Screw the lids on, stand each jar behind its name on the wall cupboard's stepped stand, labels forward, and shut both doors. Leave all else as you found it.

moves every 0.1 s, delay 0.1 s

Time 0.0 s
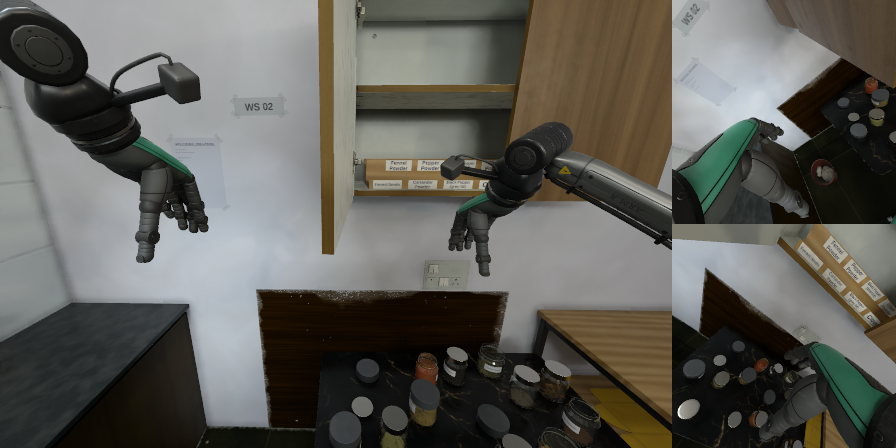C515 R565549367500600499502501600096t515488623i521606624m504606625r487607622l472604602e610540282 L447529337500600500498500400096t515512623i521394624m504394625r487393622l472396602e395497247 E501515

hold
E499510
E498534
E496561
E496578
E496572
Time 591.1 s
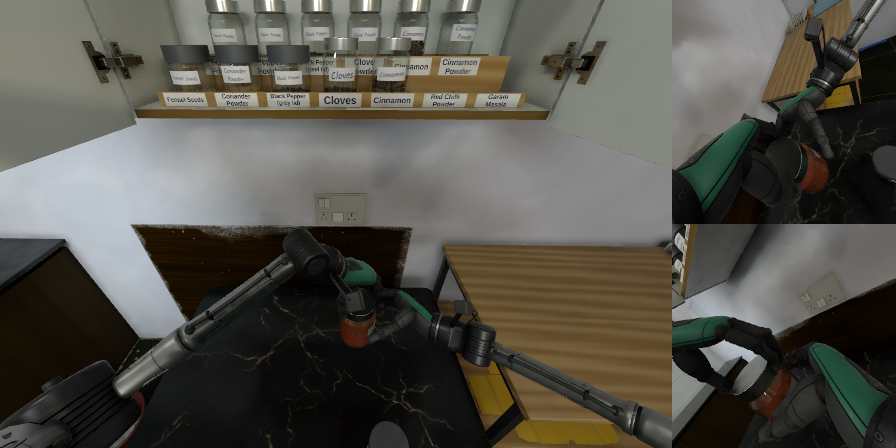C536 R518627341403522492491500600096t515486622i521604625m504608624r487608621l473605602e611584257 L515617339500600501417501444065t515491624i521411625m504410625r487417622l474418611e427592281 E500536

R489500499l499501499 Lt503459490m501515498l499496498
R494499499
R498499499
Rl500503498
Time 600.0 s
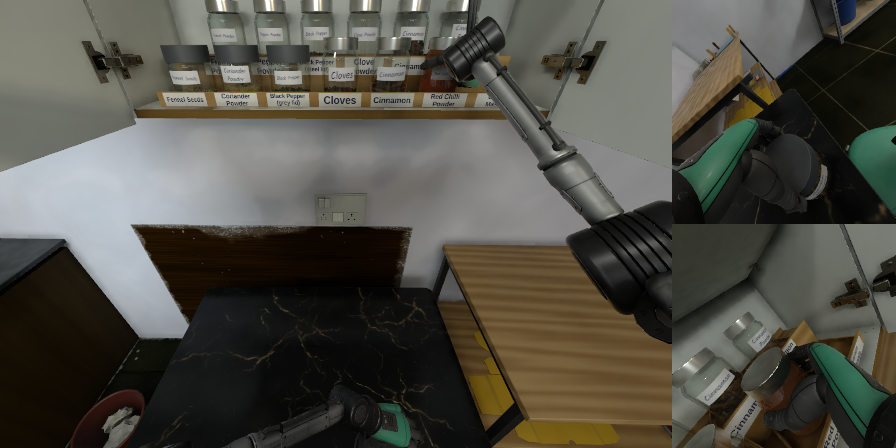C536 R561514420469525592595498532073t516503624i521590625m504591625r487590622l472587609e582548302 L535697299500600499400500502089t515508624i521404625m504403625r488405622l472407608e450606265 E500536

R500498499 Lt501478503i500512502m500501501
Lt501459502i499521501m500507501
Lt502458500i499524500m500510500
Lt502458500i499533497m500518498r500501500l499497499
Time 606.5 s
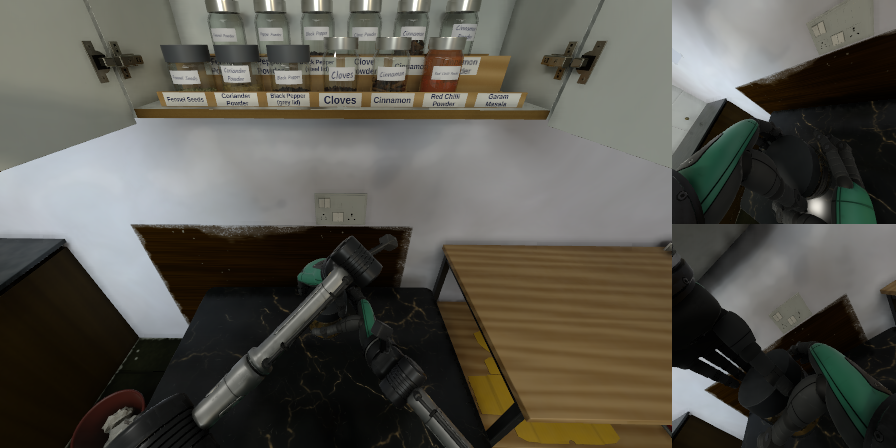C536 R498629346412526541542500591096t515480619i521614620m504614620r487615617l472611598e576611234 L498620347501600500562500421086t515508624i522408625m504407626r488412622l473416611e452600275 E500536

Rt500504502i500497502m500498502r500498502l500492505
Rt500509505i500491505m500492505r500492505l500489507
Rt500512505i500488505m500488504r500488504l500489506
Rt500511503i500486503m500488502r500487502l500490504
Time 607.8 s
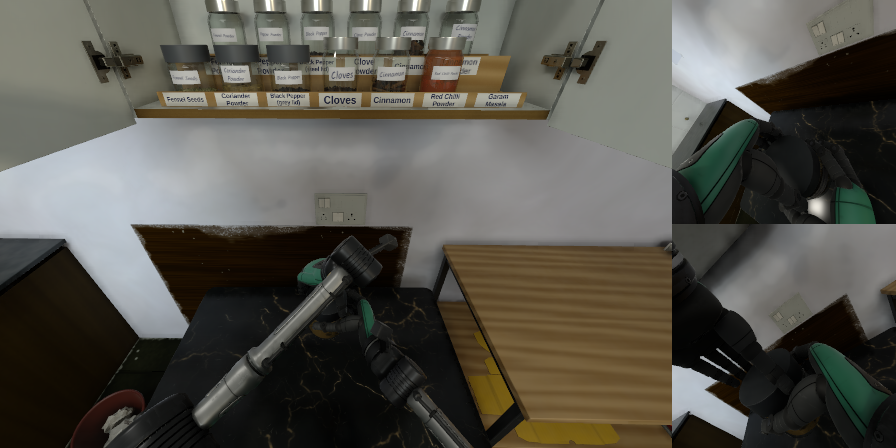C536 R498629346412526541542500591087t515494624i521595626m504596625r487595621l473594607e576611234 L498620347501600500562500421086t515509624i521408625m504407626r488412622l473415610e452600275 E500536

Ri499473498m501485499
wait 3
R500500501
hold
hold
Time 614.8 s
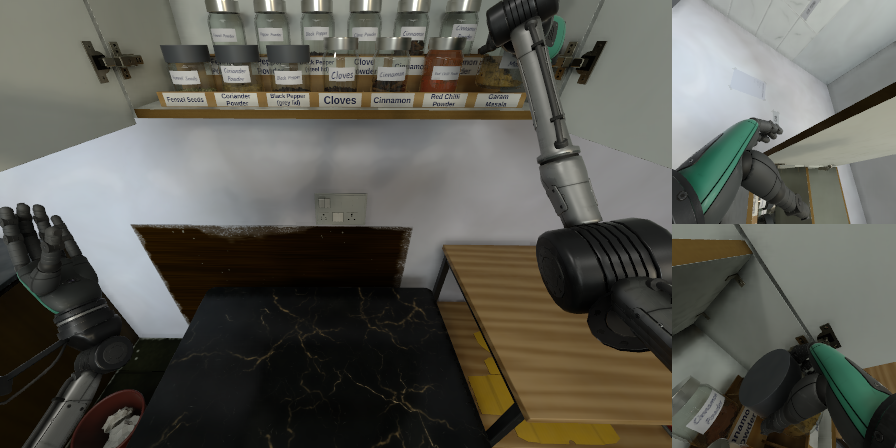C536 R589506409503530595600500497087t515493625i521594625m504596625r487594621l473589609e574551304 L396555327514406531590499456096t515514622i521392623m504391624r488392621l472396602e414604221 E500536

R500507520
R500511510
R500514503e505506499
R500512500e504509498
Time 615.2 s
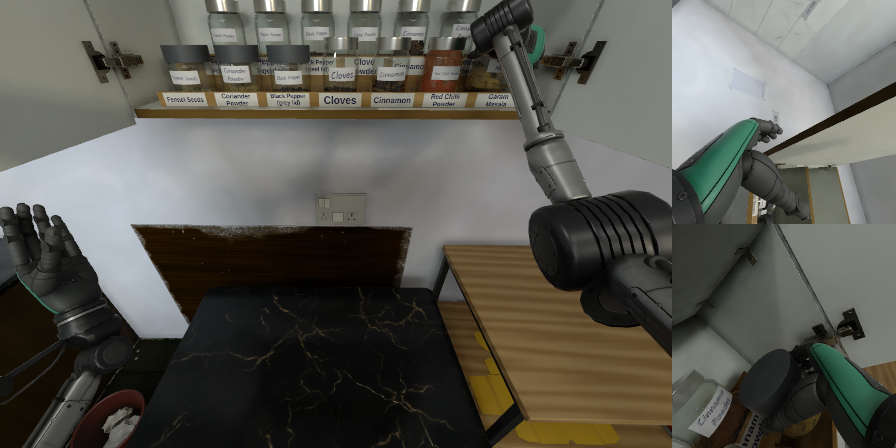C536 R589509418503530595600500497087t515493625i521594625m504596625r487594621l473589609e571546305 L396555327514406531590499456096t515514622i521392623m504391624r488392621l472396602e414604221 E500536

R501508499e503506499
R500503499
hold
R499499499
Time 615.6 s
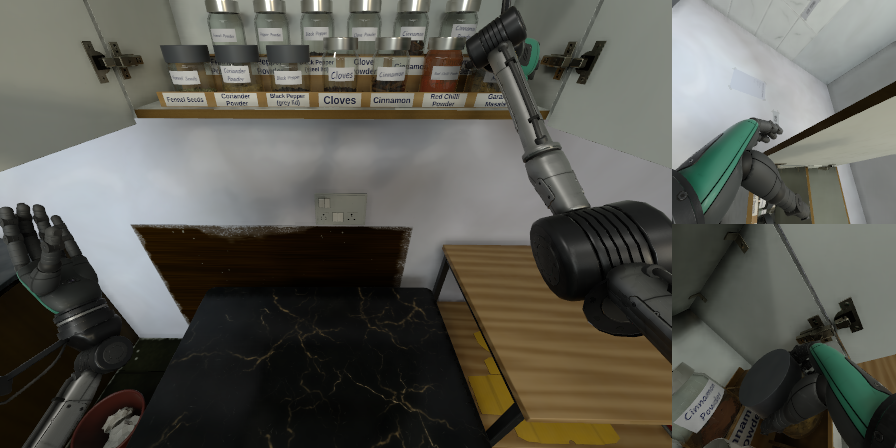C536 R590513419503530595600500497087t515493625i521594625m504596625r487594621l473589609e572548305 L396555327514406531590499456096t515514622i521392623m504391624r488392621l472396602e414604222 E500536

hold
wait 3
R500498498
hold
hold
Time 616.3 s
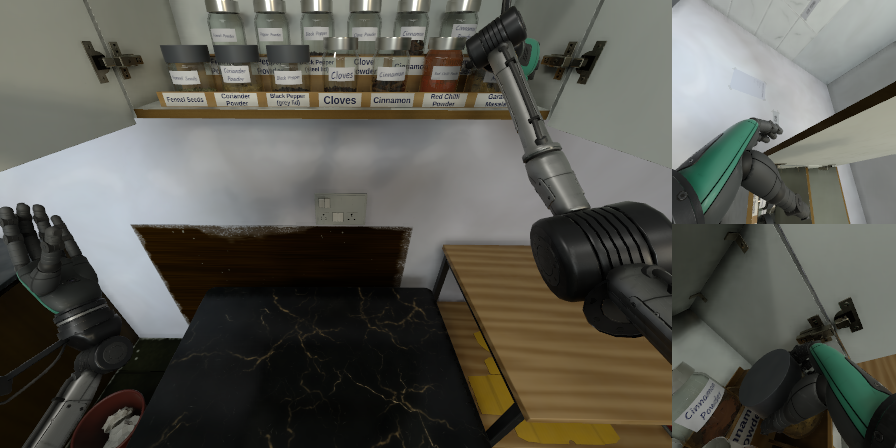C536 R589513418503530595600500497087t515493625i521594625m504596625r487594621l473589609e572548304 L396555327514406531590499456096t515514622i521392623m504391624r488392621l472396602e414604221 E500536

hold
R500500499t501547500i498470499r501493501
R500501499
R500502499
R500503500
R500503500
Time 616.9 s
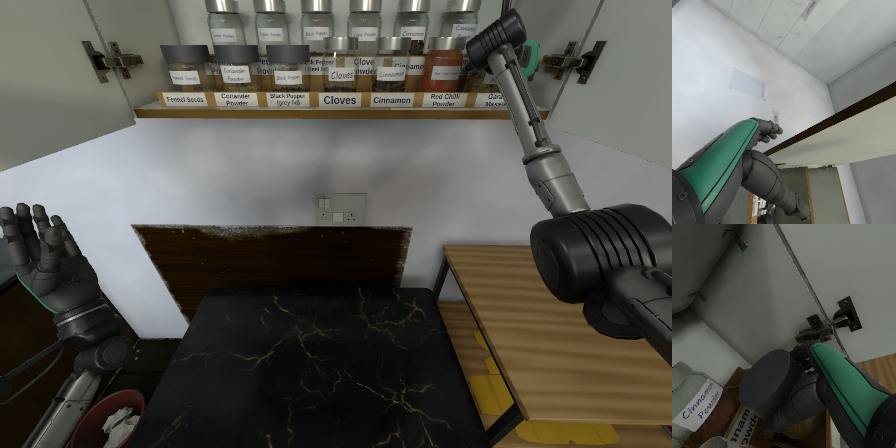C536 R590514418503530595600500497087t515493625i521594625m504596625r487594622l473589609e573549304 L396555327514406531590499456096t515514622i521392623m504391624r488392621l472396602e414604222 E500536

R500498499
R500498499
hold
hold
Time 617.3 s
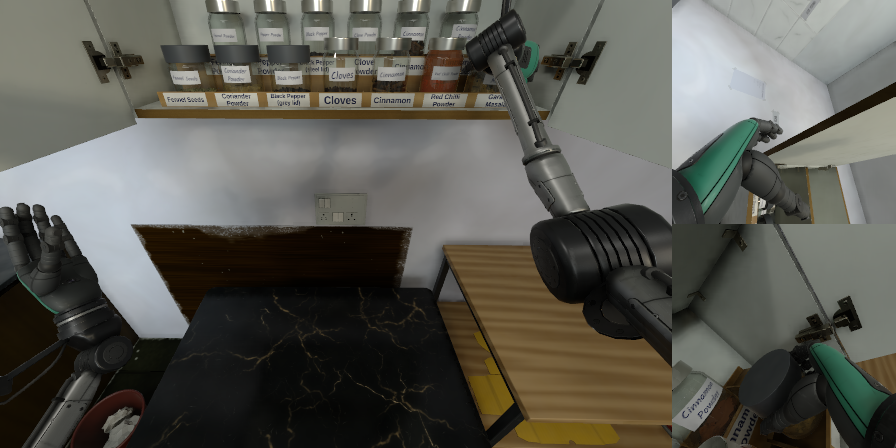C536 R590514419503530595600500497087t516493625i521594625m504596625r487594622l473589609e573549304 L396555327514406531590499456096t515514622i521392623m504391624r488392621l472396602e414604222 E500536

hold
hold
Rt500537502i498476500m502488500r501496500 L493499501
R499499498t500514503i499491501m501495500r500498500 L484499502
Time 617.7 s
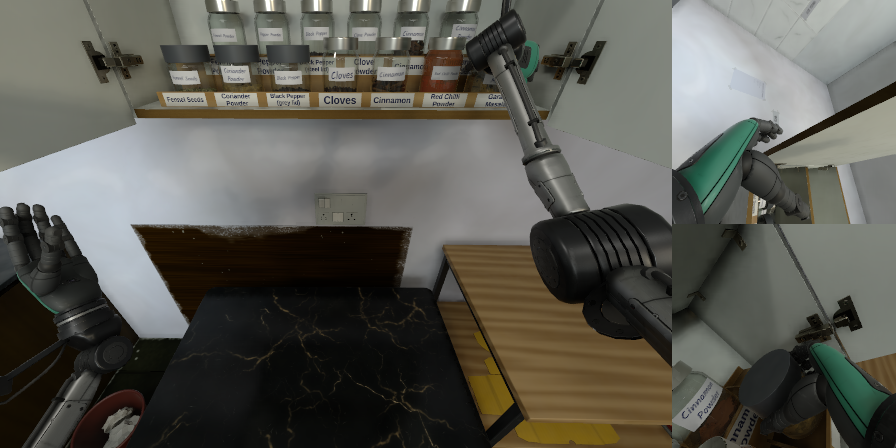C536 R590514419503530595600500497087t516493625i521594625m504596625r487594622l473589609e573549304 L395555327514406531590499456096t515514622i521392623m504391624r488392621l472396602e414604222 E500536

Rt500499500i500501500m500501500r500501500 L471498505
Ri500501500m500501500r500501500l500501500 L459498507
Rt501500500i500501500m500502500r500502500l500502499 L448498510
R500499498t501500500i500502500m500502500r500502500l500503499 L441497511
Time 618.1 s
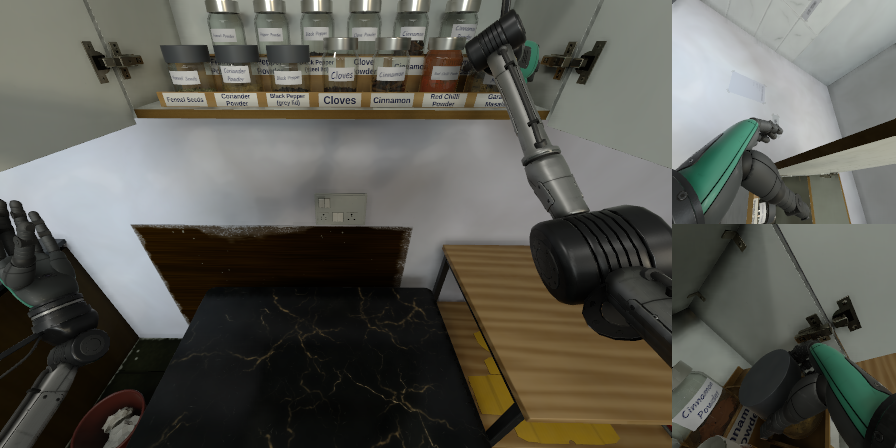C536 R589514418503530595600500497092t515490624i521597625m503597625r487595622l473589609e573549304 L382554330515406531590499456096t515514622i521392623m504391624r488392621l472396602e409602224 E500536

R500498495t501497499i500505500m500506500r500506500l499507497 L439492511
R500498490t500496498i500507499m500506500r500508500l500508497 L442487511
R500496482t500498499r500507500l500510495 L452477509
R500494474t499500501l499510495 L463468507
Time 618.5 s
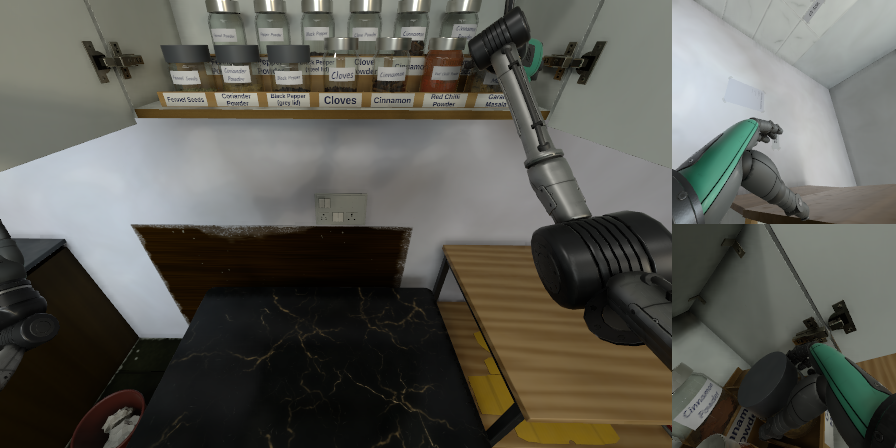C536 R589513415503530595600500497096t516488623i521603625m503604625r487603622l473595607e574551304 L358551335515406531590500456096t515514622i521392623m504391624r488392621l472396602e400596232 E500536

R500491464t500502501i500501500 L477462504
R500492455500499500500t500502501 L489462501
R500495449502495501500e521529485 L499469499e495495501
R501500445504490502500e525535478 L504478499
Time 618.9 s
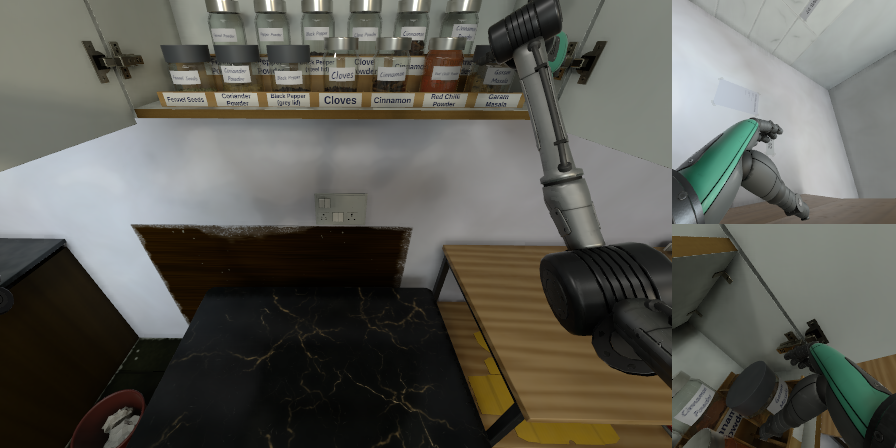C536 R589510400502529596600500498096t515489623i521605624m503604625r487605622l473601604e578559301 L349536337515406531590499456096t515514622i521392623m504391624r488392621l472396602e394591236 E500536

R502508445508484503500e527543469 L504489499500500500500
R503514448511479504500e526550459
R503521453515475505500
R503525457518472506500
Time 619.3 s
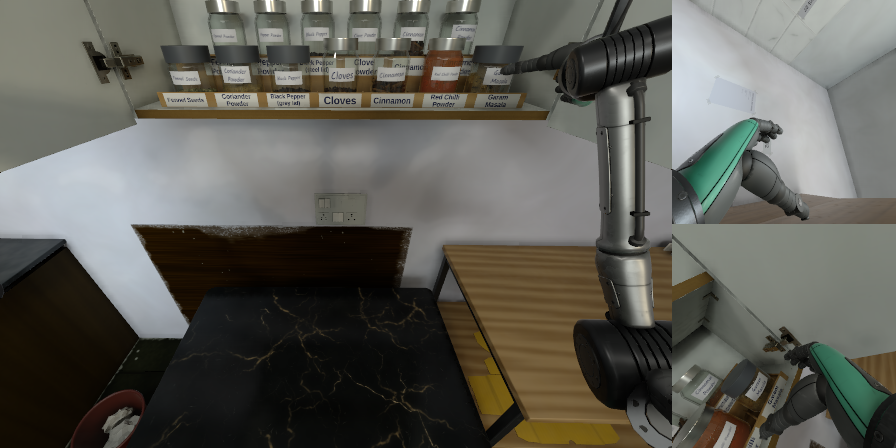C536 R589514378477517596597503522096t515489624i521605624m503604625r487605622l472601604e588576289 L350532336515406531590500456096t515514622i521392623m504391624r488392621l472396602e393590235 E500536

R502529460521473506500
R503531462523476507500
R504533464525481508500
R505533464525486510500
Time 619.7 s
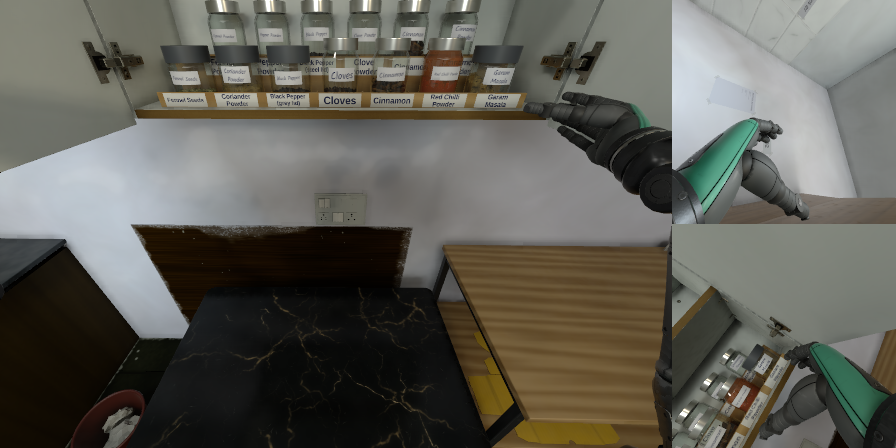C536 R588524361445486582583500556096t515489624i521605624m503604625r487605622l472601604e591598262 L350532336515406531590500456096t515514622i521392623m504391624r488392621l472396602e393590235 E500536

R507533465525492512500
R509532466525496513500
R513532467524501515500
R517532467523505517500e510490454
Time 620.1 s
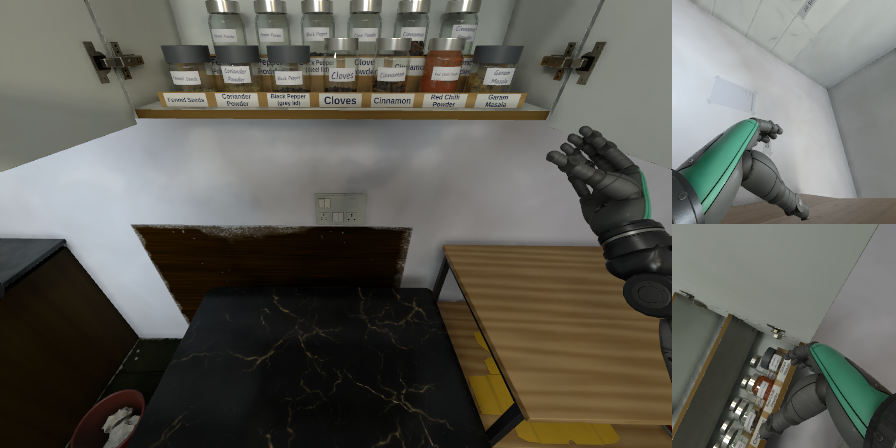C536 R591536346442450565578491562096t515489624i521605624m503604625r487605622l472601604e589606232 L350532336515406531590499456096t515514622i521392623m504391624r488392621l472396602e394590235 E500536

R521533467524507519500e497497470
R524532467525508520500 L500500501
R531529470523509519500
R539525475520509517500
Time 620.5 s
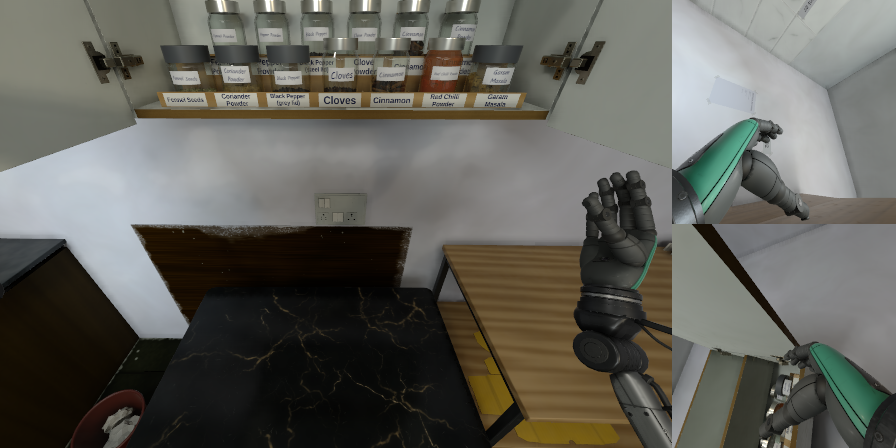C536 R602547331467419548586494550096t515489624i521605624m503604625r487605622l472601604e589604217 L350532337515406531590499456096t515514622i521392623m504391624r488392621l472396602e393590236 E500536

R549518484516507514500
R557512493511505510500
R563505502506502506500
R565500507
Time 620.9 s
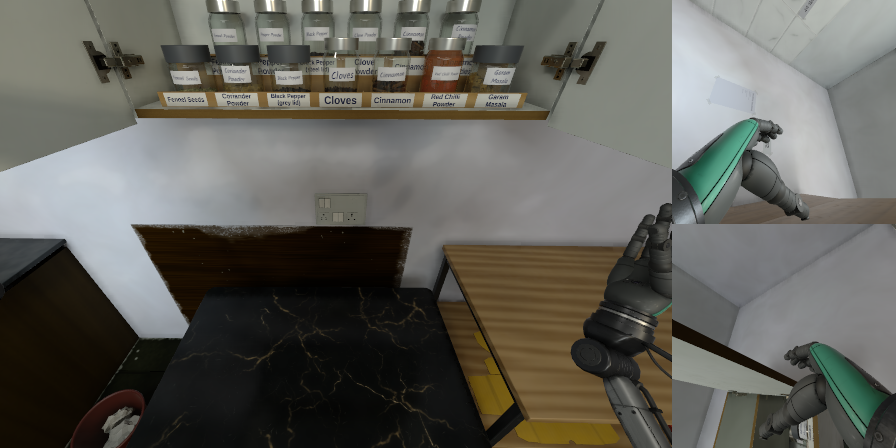C536 R623554325485407533591500541096t515489624i521605624m503604625r487605622l472601604e587605220 L350532337515406531590499456096t515514622i521392623m504391624r488392621l472396602e394590236 E500536

R565494510501500501500
R562488510
R553478509
R542468507
